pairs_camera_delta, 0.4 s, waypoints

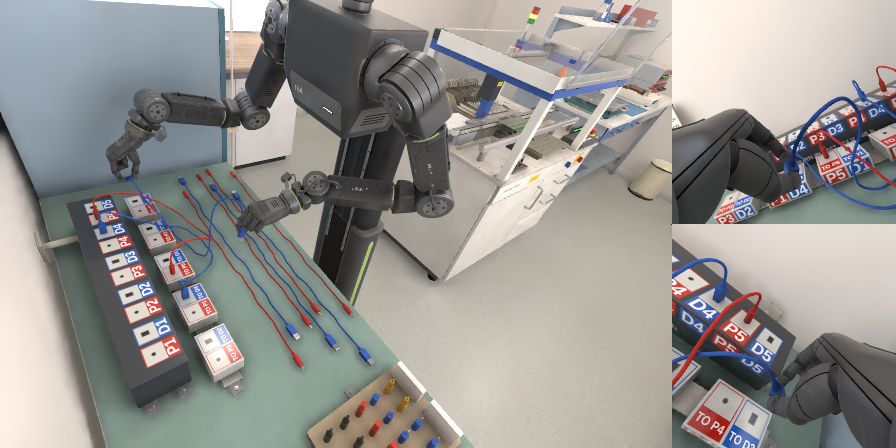R -556 -126 940, -11 78 62, -80 30 -52, 3, tips 12 29 104, 13 52 105, 6 37 54, -9 35 49, -18 34 45. L -225 9 852, -69 63 35, 48 3 88, 3, tips 13 -28 104, 13 -50 105, 5 -37 53, -8 -36 47, -18 -35 43. Base. Camera 743, 18 -75 -64

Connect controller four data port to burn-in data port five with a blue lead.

R: position x=-29 y=+7 z=-54 rotation rx=-21.1 ry=+6.9 rz=-13.2 grip=-3 thumb thumb_x=+1 thumb_y=+6 thumb_z=-2 index index_x=+1 index_y=-6 index_z=-2 middle middle_x=+0 middle_y=+0 middle_z=+0 ring ring_x=+0 ring_y=+0 ring_z=+0 little little_x=+0 little_y=+0 little_z=+0 | L: position x=-157 y=-67 z=+21 rotation rx=+20.7 ry=+6.9 rz=+20.4 grip=-3 thumb thumb_x=+1 thumb_y=-14 thumb_z=-5 index index_x=+2 index_y=+14 index_z=-6 middle middle_x=+0 middle_y=+0 middle_z=+0 ring ring_x=+0 ring_y=+1 ring_z=+1 little little_x=+0 little_y=+0 little_z=+0
